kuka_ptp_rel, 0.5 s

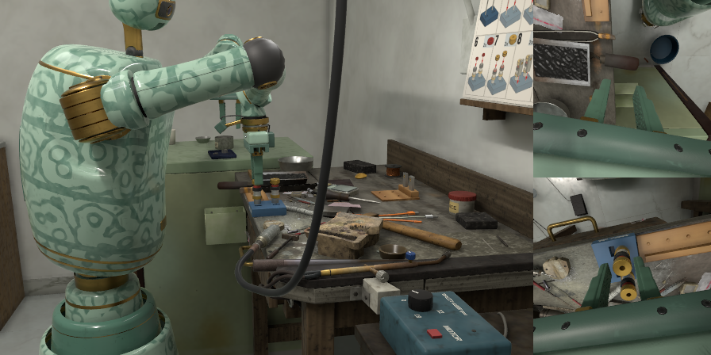R joints 119 -5 -103 100 -103 88 -115, 382 93 89, 2 0 -100, -18 98 0, 32. L joints 142 88 -99 144 -115 135 -85, 300 331 197, -1 0 -100, -100 8 1, 32. Torso joints 217. Base. Camera 431 -1193 376, -2 98 -22, 100 1 -2

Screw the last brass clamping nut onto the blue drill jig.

R: PTP_REL {A1 1.15, A2 -0.49, A3 -1.01, A4 -0.26, A5 1.83, A6 -1.17, A7 -21.03}
